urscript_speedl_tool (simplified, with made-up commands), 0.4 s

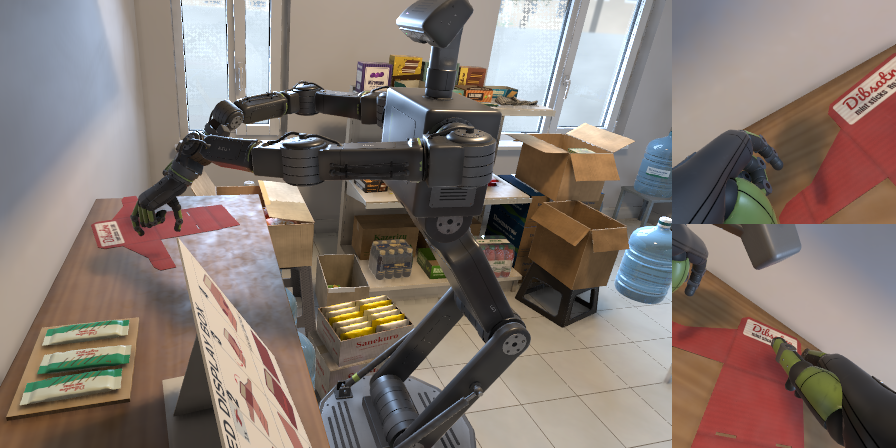R -366 488 1247, 1 100 -8, -97 -1 -26, 0, tips 65 96 80, 23 80 105, 5 84 111, -13 78 106, -31 69 91. L -389 520 1038, 1 100 0, 88 -1 47, 45, tips 15 -5 123, 15 -86 121, 6 -43 75, -9 -40 66, -21 -39 60. Base. Camera 597, 3 42 91, 100 -7 0

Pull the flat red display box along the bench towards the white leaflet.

right: speedl(in_tool([-0.019, 0.097, 0.012, 0.05, -0.02, 0.06]), a=5)
right: rq_move(255)
right: set_thumb([0.000, 0.000, 0.000])
right: set_index([0.000, 0.000, 0.000])
right: set_middle([0.000, 0.000, 0.000])
right: set_ring([0.000, 0.000, 0.000])
right: set_little([0.000, 0.000, 0.000])
left: speedl(in_tool([-0.001, -0.002, 0.093, 0.00, 0.00, 0.00]), a=5)
left: rq_move(156)
left: set_thumb([0.001, -0.015, -0.011])
left: set_index([0.000, 0.010, -0.008])
left: set_middle([0.000, 0.000, 0.000])
left: set_ring([0.000, 0.000, 0.000])
left: set_little([0.000, 0.000, 0.000])
set_base([0.000, 0.000, 0.000])
